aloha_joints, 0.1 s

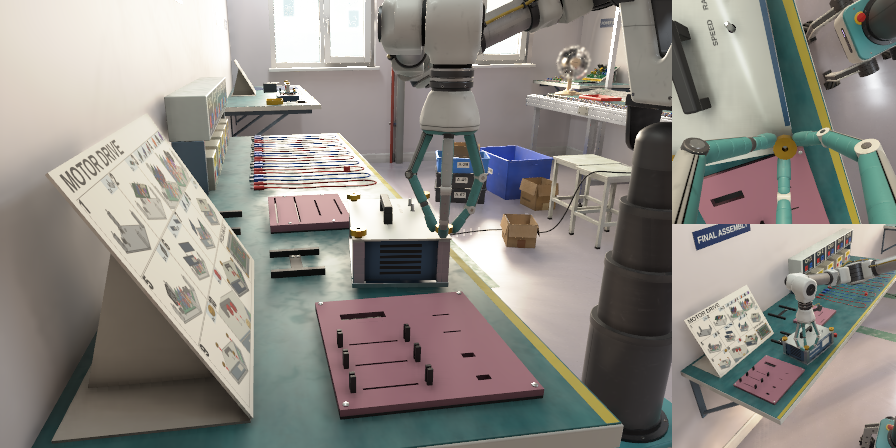R joints 66 11 -69 82 -117 101 121, 505 84 98, 0 0 -100, -53 85 0, 19, tips 0 -15 198, 15 8 199, -13 8 199. Torso joints 420. Base. Camera 876 765 361, -27 -91 -32, -96 29 -1
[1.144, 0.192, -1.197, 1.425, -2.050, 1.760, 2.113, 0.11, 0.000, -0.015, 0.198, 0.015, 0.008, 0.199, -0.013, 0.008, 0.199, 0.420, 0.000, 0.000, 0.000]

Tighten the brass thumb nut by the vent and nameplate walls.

[1.085, 0.171, -1.107, 1.434, -2.130, 1.824, 2.702, 0.03, 0.000, -0.005, 0.195, -0.002, 0.001, 0.193, 0.002, -0.001, 0.193, 0.419, 0.000, 0.000, 0.000]
